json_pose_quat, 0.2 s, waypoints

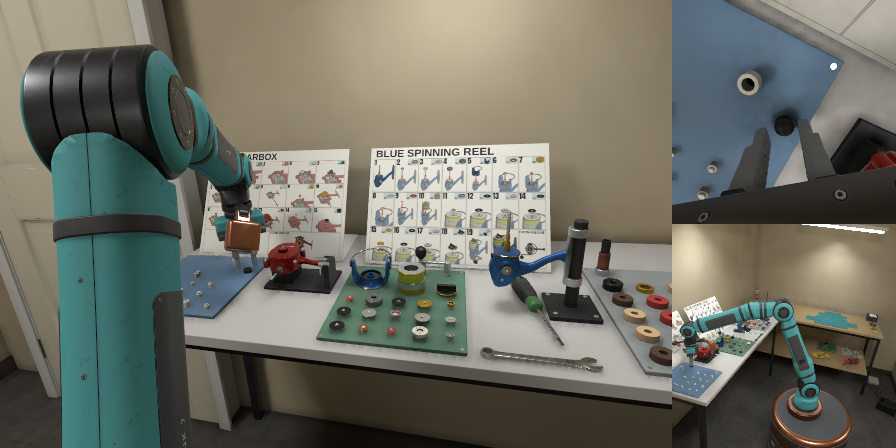R 773 303 29, 0 0 -100, 64 -77 0, 29. Base. Camera -18 -216 430, 89 31 -33, 31 -95 -7
{"arm": {"position": [0.773, 0.303, 0.029], "rotation": [0.000, -0.940, -0.340, -0.002], "gripper": 0.029}, "base": [0.000, 0.000, 0.000]}

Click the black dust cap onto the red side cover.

{"arm": {"position": [0.774, 0.303, 0.016]}}
